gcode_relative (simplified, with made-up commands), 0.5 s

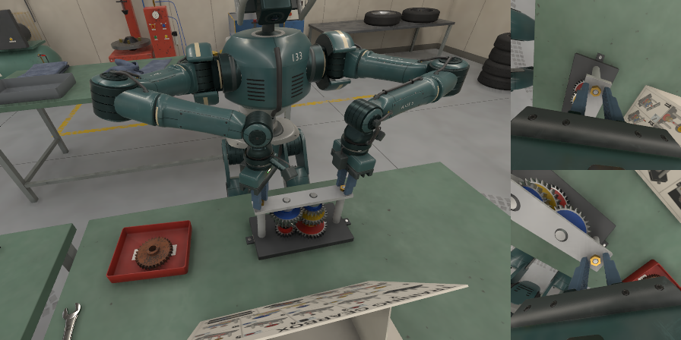R 404 -118 961, 0 0 -100, 76 -65 0, 26. L 407 114 960, 0 -2 -100, 99 10 -1, 26. Base. Camera 873 -216 1443, -77 14 -62, 21 98 -3

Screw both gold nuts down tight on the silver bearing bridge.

T1 G91 G1 X-0.1 Y0.1 Z0.0 A0.0 B0.1 C57.4 S26.2
T2 G91 G1 X-0.4 Y0.4 Z-0.1 A0.4 B0.8 C57.5 S26.2
